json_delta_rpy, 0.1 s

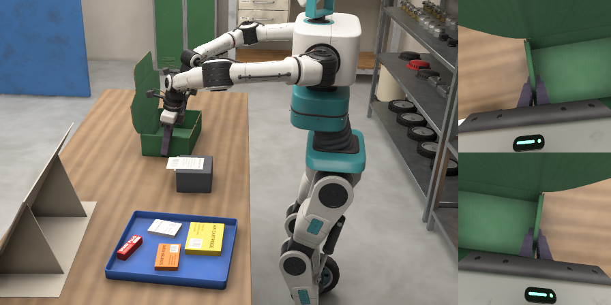R 573 -95 36, 18 1 -98, 5 -100 0, 10. L 562 155 27, 18 1 -98, 4 -100 0, 9. Base. Camera 58 1769 868, 15 -88 -45, -98 -18 2

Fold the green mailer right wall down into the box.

{"right": {"position": {"x": -0.3, "y": 0.3, "z": -2.0}, "rotation": {"roll": 0.3, "pitch": 0.2, "yaw": 0.0}, "grip": 0.07}, "left": {"grip": 0.00}}
